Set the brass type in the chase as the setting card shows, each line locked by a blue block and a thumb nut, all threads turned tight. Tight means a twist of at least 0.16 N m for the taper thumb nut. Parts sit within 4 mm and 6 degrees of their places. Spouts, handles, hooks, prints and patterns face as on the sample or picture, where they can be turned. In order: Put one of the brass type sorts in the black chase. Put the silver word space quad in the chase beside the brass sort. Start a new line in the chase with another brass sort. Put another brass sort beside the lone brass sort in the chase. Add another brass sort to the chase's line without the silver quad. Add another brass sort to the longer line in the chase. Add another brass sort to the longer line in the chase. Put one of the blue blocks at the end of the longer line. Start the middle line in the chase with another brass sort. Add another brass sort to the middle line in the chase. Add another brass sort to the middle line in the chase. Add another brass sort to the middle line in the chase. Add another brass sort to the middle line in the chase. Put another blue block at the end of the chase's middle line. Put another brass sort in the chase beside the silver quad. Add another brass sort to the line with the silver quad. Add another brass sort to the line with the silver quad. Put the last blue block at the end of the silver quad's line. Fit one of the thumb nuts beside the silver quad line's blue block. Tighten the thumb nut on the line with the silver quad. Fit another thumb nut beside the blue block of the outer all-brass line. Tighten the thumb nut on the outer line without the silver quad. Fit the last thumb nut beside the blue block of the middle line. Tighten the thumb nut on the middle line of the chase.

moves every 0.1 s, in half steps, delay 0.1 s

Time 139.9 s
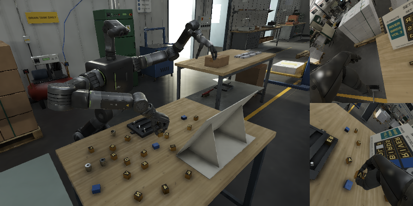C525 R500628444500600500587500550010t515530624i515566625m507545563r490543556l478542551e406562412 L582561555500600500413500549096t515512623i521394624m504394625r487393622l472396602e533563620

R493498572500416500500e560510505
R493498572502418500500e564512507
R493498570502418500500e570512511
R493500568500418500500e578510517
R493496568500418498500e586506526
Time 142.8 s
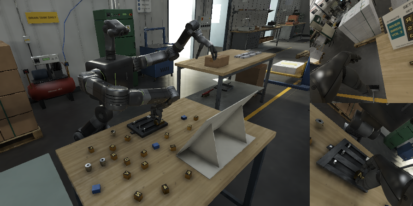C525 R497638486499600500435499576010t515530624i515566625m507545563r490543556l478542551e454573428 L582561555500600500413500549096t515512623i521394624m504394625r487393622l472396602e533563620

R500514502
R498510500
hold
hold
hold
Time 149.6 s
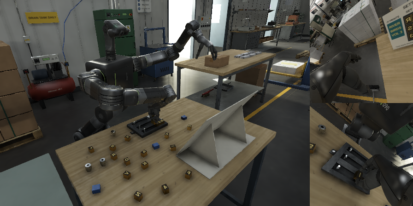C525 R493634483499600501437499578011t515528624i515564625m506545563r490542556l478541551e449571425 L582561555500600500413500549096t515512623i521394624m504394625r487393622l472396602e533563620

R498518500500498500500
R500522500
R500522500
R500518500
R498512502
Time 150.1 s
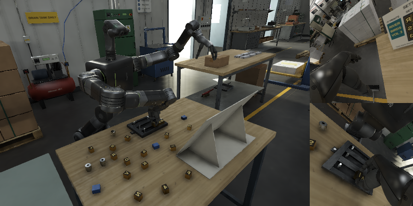C525 R493639483499600501436499577011t515528624i515564625m506545563r490542556l478541551e450574425 L582561555500600500413500549096t515512623i521394624m504394625r487393622l472396602e533563620

R498510500
hold
R498500500
hold
hold
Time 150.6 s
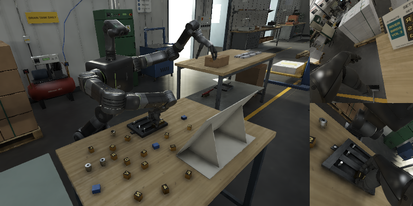C525 R493642484499600501436499577011t515528624i515564625m506545563r490542556l478541551e451575425 L582561555500600500413500549096t515512623i521394624m504394625r487393622l472396602e533563620

Rt501512497i502489497r500501500
R498496498t500504499i500496499
Rt500499500i500501500r500499500
Rt500499500i500501500r500499500
Rt500498500i500501500
R498496500t500498500i500502500
R498484500t500495500i500506500m500500502r500500501l500499501e500486500
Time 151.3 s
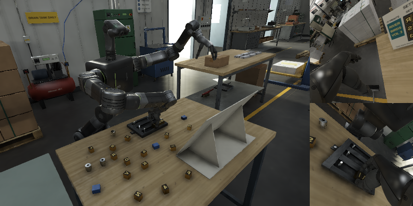C525 R493641484499600501436499577014t515526624i515566626m506545563r490542556l478541551e451575425 L582561555500600500413500549096t515512623i521394624m504394625r487393622l472396602e533563620

R496472496500502498500t500494500i500507500r500498503l501498503
R494458484500510498500m500498507r500499506l500498505
R491450464502520498500m500498508
R487460436504534494500m500499507r500500503l500500502
R482476412504550490500m500501504r500500502l501500502e401490452
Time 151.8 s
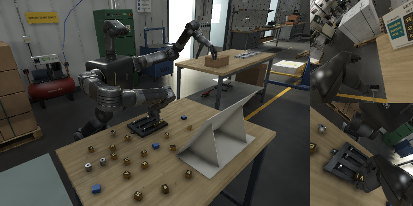C525 R492632478501600501445500583023t515520624i515574626m506543571r490540562l478539556e441570420 L582561555500600500413500549096t515512623i521394624m504394625r487393622l472396602e533563620

R480488390504562488500m500500502r500500502e377498452
R478496380504568488500m500501502r500500502e369504462
R476500376502572486500r500500502l500500502e366506474
R476498380500570486500r500500502
R476498378496572486500
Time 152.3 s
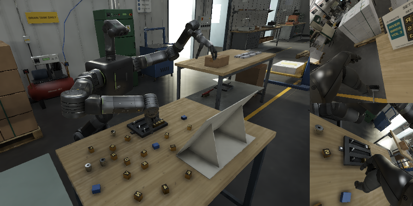C525 R488630451512599501495500600024t515520624i515574626m506544574r490540565l479539558e413570411 L582561555500600500413500549096t515512623i521394624m504394625r487393622l472396602e533563620

R478500378494572488500
R480500380494570488500
R480500384492568488500
R484510402492560490500
R487522424492548492500
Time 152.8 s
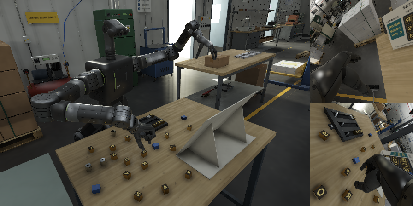C525 R483631418520597486558500582024t515520624i515574626m506544574r490540566l479539559e386573413 L582561555500600500413500549096t515512623i521394624m504394625r487393622l472396602e533563620

R491530452494530496500
R494528474496516498500
R498516490
hold
hold
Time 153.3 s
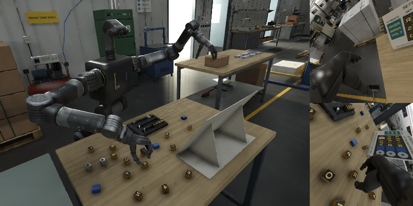C525 R480637405519596477577500564024t515520624i515574626m506544574r490540566l479539559e381575414 L582561555500600500413500549096t515512623i521394624m504394625r487393622l472396602e533563620

hold
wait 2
R500498506
hold
R500496504
hold
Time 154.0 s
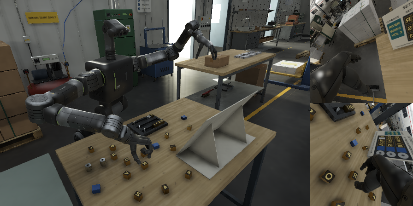C525 R481637405519596477577500564024t515520624i515574626m506544574r490540566l479539559e381575414 L582561555500600500413500549096t515512623i521394624m504394625r487393622l472396602e533563620

hold
R500512500t500503500i500495500
R500528498t500505500i500493500
R498532500i500493499
R498524502t500504500i500493499e504498498
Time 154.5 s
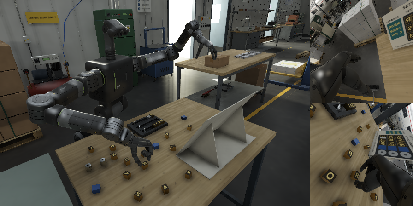C525 R481641405519596477577501564018t515523624i515569626m506544574r490540566l479539559e382576414 L582561555500600500413500549096t515512623i521394624m504394625r487393622l472396602e533563620

R498512502t500504500i500494500
Rt500504500i500501500
Rt500501500i500499500
Rt501506499i501494498m500500499r500500499
Rt501510497i502487496m500500497r500500497l501500497
Rt501513496i502485495
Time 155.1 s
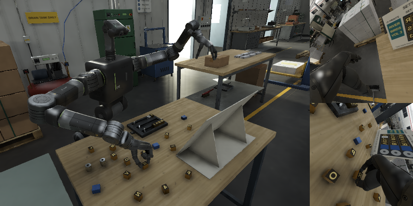C525 R481644405519595477577500564012t515527624i515564625m507544573r490540565l479539559e383575413 L582561555500600500413500549096t515512623i521394624m504394625r487393622l472396602e533563620

Ri502487496m500500497r500500497
Rt501514496i502487496m500500497r500500497l501500497
R500494502t501514497m500500497
R500484502m500500497r500500497
R500468504500502500500m500500497r500500497l500500498
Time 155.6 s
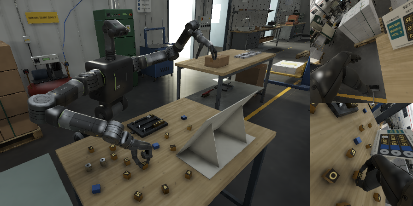C525 R481643405519596477577500564011t515527624i515563625m507544569r491540561l480539554e383575413 L582561555500600500413500549096t515512623i521394624m504394625r487393622l472396602e533563620

R500452514500508500500
R501442528500516500500m500500497r499501498l500501498
R503448550500530500500
R507458570500540500500m500500497r500501499l500501499
R509474578500546500500
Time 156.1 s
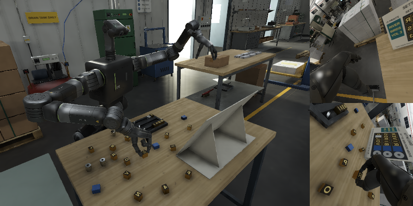C525 R481632413514596474586501551011t515527624i515563625m507544565r490541558l479540552e379574414 L582561555500600500413500549096t515512623i521394624m504394625r487393622l472396602e533563620

R511488578500548500500m500501498r500501499l500501499
R511496578500548500500
R511496582500550498500
R512496590500554498500r499501499l500501500
R512498596500560498500e624486484
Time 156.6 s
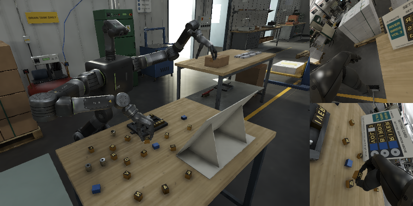C525 R484630437500595470600501504012t515527624i515563625m507545563r490542556l478541551e391573412 L582561555500600500413500549096t515512623i521394624m504394625r487393622l472396602e533563620

R514498604500566500500
R516496610500570500500
R516496618500574498500
R514498618500572500500e710490586
R510504606500564500500e676472601
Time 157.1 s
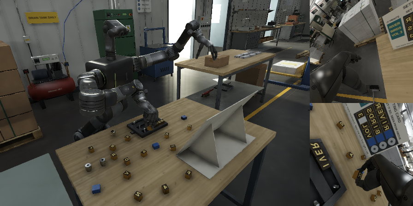C525 R488630467484596476583500444012t515527624i515563625m507545563r489542556l478542551e443571421 L582561555500600500413500549096t515512623i521394624m504394625r487393622l472396602e533563620

R507510582498552502500e626470596
R503518554500538502500e579480569
R499520528500522500500e541482541
R498516510e518488518
Re506494508
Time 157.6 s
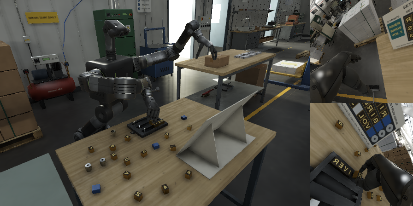C525 R489634480478595480563499422012t515527624i515563625m507545563r489542556l478542551e463566436 L582561555500600500413500549096t515512623i521394624m504394625r487393622l472396602e533563620

R498500500502500500500
R498498500
hold
R498500498e500494500
R496506496e502490506
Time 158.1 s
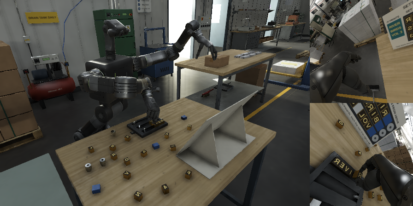C525 R489635480477596481563500422012t515527624i515563625m507545563r489542556l478542551e463564437 L582561555500600500413500549096t515512623i521394624m504394625r487393622l472396602e533563620

R496514496e504486508
R498522498e508482512
R498522500e510486514
R498518502e510490514
R500514502e508496510
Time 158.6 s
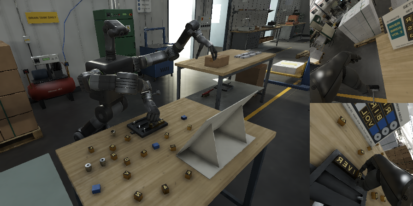C525 R489639480477596481563500422012t515527624i515563625m507545563r489542556l478542551e465561439 L582561555500600500413500549096t515512623i521394624m504394625r487393622l472396602e533563620

R500510500
R498506500
hold
hold
Rt502511497i502489497
R498496500t501505499i501495499
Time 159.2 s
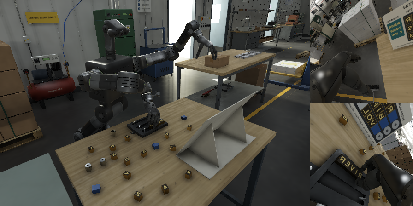C525 R489642480477596481563500422012t515528624i515563625m507545563r489542556l478542551e466561441 L582561555500600500413500549096t515512623i521394624m504394625r487393622l472396602e533563620

Rt500499500i500501500
hold
Rt500498500i500501500
R498496498t500498500i500502500
R498486498t500496500i500504500m500500501r500500501e498484502
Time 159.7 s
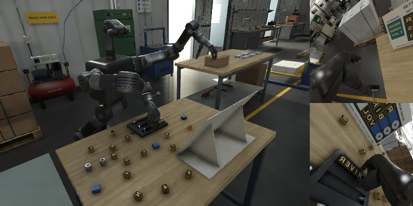C525 R489642480477596481563500422015t515526624i515565625m507545563r489542556l478542551e466561441 L582561555500600500413500549096t515512623i521394624m504394625r487393622l472396602e533563620

R498474500t500495500i500507500m500499505r500498503l500500503e498468508
R508462506502500498500m500499506r500498506l501498505e498456514
R522458514502502496500i500504500m499500506r500499504l500499503e502456516
R544466525504504494500m499500506l501498504
R565480535508504492500m500499505r500500502l501499504
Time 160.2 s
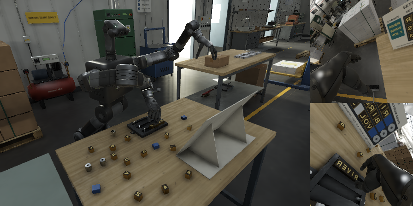C525 R492635482479596482562499422023t515520624i515573625m507544569r490540561l478540555e465553443 L582561555500600500413500549096t515512623i521394624m504394625r487393622l472396602e533563620

R583492546510506490500m500500502l501499503
R593496552510506486500m500500502r500500502l500500502
R599498554510506484500r500500502
R599498556510506484500r500500502
R597498554510506484500r500500502e535544551
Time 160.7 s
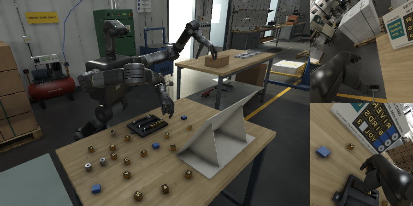C525 R515632494487599491558500419024t515520624i515574625m506544574r490540564l478539559e473556453 L582561555500600500413500549096t515512623i521394624m504394625r487393622l472396602e533563620

R595498554510506484500e533568547
R579508543508504486500e525576538
R559516531506504490500e519572536
R538522521504502492500e512562526
R518522510e506550514
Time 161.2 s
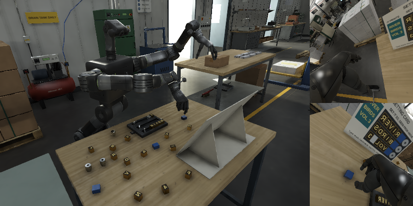C525 R539634507498600499554501416024t515520624i515574625m506544574r490540566l478539559e481572465 L582561555500600500413500549096t515512623i521394624m504394625r487393622l472396602e533563620

R504512502500500496500e502530506
R498504500
hold
hold
hold
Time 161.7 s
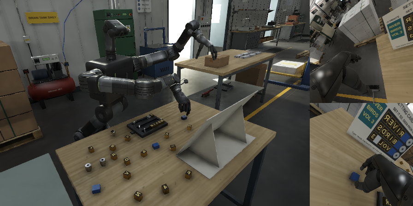C525 R542637509500600500554500416024t515520624i515574625m506544574r490540566l478539559e481579467 L582561555500600500413500549096t515512623i521394624m504394625r487393622l472396602e533563620

hold
R496498498
R496498496
hold
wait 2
R498514500t501505500i500496500e500520504
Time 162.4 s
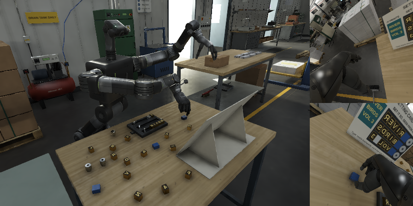C525 R542637509500600500554500416024t515520624i515574625m506544574r490540566l478539559e481579466 L582561555500600500413500549096t515512623i521394624m504394625r487393622l472396602e533563620

R498528502500498500500e498540504
R496532502t500505500i499496500
R498526500t500504500i500496500
R498514500t500504500i500496500
Rt500504500i500495500
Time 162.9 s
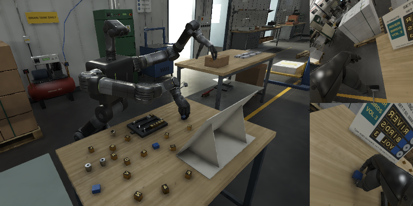C525 R542644509500600500555500416016t515526624i515569625m506544574r490540566l478539559e481585467 L582561555500600500413500549096t515512623i521394624m504394625r487393622l472396602e533563620

Rt500499500i500495500
Rt500501500i500499500
Rt500506498i500495498m500500499r500500499
Rt501513497i501491497m500500497r500500497l501500497
Rt501515496i502487496
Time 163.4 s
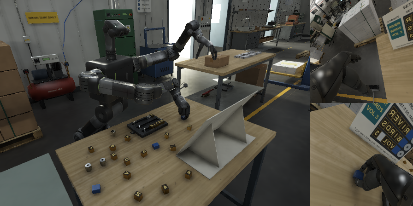C525 R542644509500600500555500416012t515527624i515566625m506544574r490540566l478539559e481586467 L582561555500600500413500549096t515512623i521394624m504394625r487393622l472396602e533563620

Rm500500497r500500497
R498494498m500500497r500500497l501500498
R498484498m500500497l501500498
R496470498m500500497r500500497l500500498
R492454496500492500500m500500497l500500498
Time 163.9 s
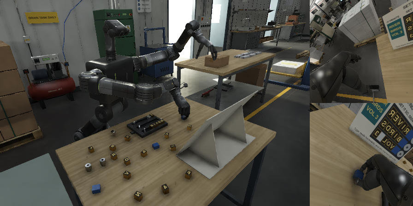C525 R542643509500600500555500416010t515529624i516565625m506544569r490540561l479539555e481585467 L582561555500600500413500549096t515512623i521394624m504394625r487393622l472396602e533563620

R486442494500482500500m500500497r500501497l500500498
R476440488500464500500
R466450481502448500500m500500497r500501498l500501498e469464427
R456466473502434500500e454470409
R451484471500424500500e442484405
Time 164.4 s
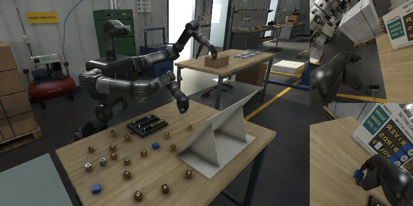C525 R537631507500600500574500432010t515529624i516565625m506544565r490541558l479540552e477577456 L582561555500600500413500549096t515512623i521394624m504394625r487393622l472396602e533563620

R447496471500420500500m500501499r500501499l500501499e432494405
R447498471500420500500e422496407
R447498469500418502500e417498416
R449496469500418502500r500502499e415498426
R449498471502418500500e419496439
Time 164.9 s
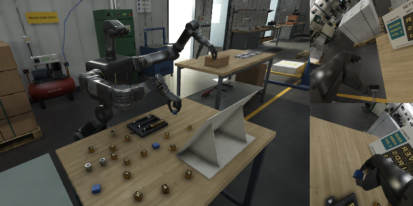C525 R524629499500600499600500499011t515529624i516565625m506545563r490542556l478541551e458575431 L582561555500600500413500549096t515512623i521394624m504394625r487393622l472396602e533563620

R449498471502420500500
R449498469502420500500
R451496471502422500500
R453498471500422502500
R453498471500420502500
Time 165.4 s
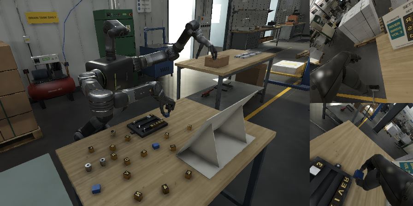C525 R510629491500600500574500567011t515529624i516565625m506545563r490543556l478541551e439574418 L582561555500600500413500549096t515512623i521394624m504394625r487393622l472396602e533563620

R449498471500420502500
R448498473502420502500
R447498471500416502500e502516502
R447500471500416502500e512508506
R449498471500416502500e518506508
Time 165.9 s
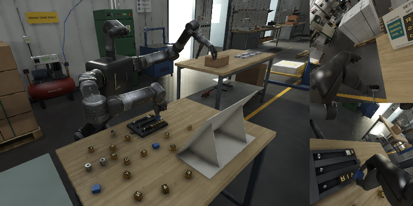C525 R496629483501600499502501600011t515529624i516565625m506545563r490543556l478541551e434580417 L582561555500600500413500549096t515512623i521394624m504394625r487393622l472396602e533563620

R450500473500420502500e520506508
R456508475500432502500e518506508
R462518479498444502500
R474526488498460502500
R484528494500478502500
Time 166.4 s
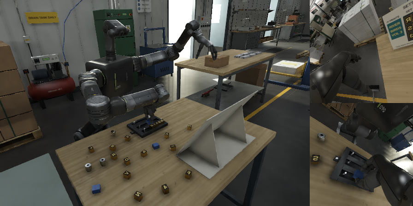C525 R486631477501600500446500584011t515529624i516565625m506545563r490543556l478541551e437581418 L582561555500600500413500549096t515512623i521394624m504394625r487393622l472396602e533563620

R492518496500490502500
hold
hold
R498500500500502500500
R500502502500504500500
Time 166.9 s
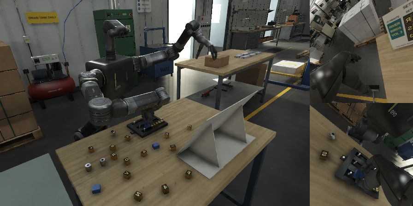C525 R484635476500600500437500578011t515529624i516565625m506545563r490543556l478541551e438584419 L582561555500600500413500549096t515512623i521394624m504394625r487393622l472396602e533563620

R500512502
R498520500
R498522500
R500518502
R500514502
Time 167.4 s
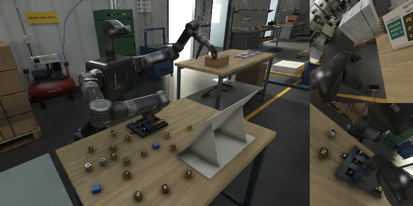C525 R484640476500600500438500579011t515529624i516565625m506545563r490543556l478541551e438586419 L582561555500600500413500549096t515512623i521394624m504394625r487393622l472396602e533563620

R500510500
R498504500
hold
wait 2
Rt501507498i501493498
R498496500t499500500i500499500
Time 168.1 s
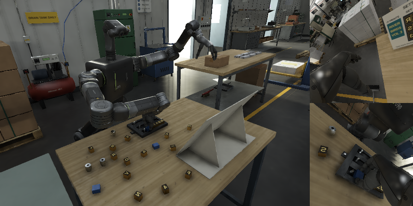C525 R484642476500600500438500579011t515529624i516565625m506545563r490543556l478541551e438587419 L582561555500600500413500549096t515512623i521394624m504394625r487393622l472396602e533563620

Rt500499500i500501500
Rt500499500i500502500
Rt500498500i500502500
R498496500t500498500i500503500
R498486500t500493500i500505500m500499504r500498504l500500502
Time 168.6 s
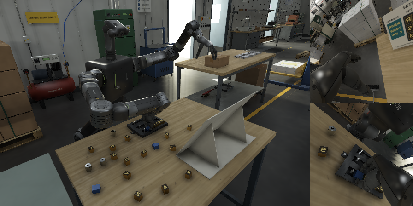C525 R484641476500600500438500579015t515527624i515568625m506545563r490543556l478541551e438587419 L582561555500600500413500549096t515512623i521394624m504394625r487393622l472396602e533563620

R496476498m500499506l500499503
R488468492500496500500i500503500m500500506r500498507l501498506e492478494
R474466484500490500500m500500506r500500504l500499503
R455476469500478500500m500500505r500500504l500500502
R433490457500470500500i500501500m500499504l500500502
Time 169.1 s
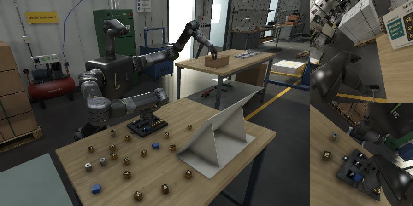C525 R479635473500600500432500573023t515520624i515573625m506544572r490541563l478540556e434583417 L582561555500600500413500549096t515512623i521394624m504394625r487393622l472396602e533563620

R417496444500462500500r500500502
R409500438500458500500
R417502444500462500500m500500501r500499501l501500502e436490483
R435504457500468500500
R459510471500478502500r500499501
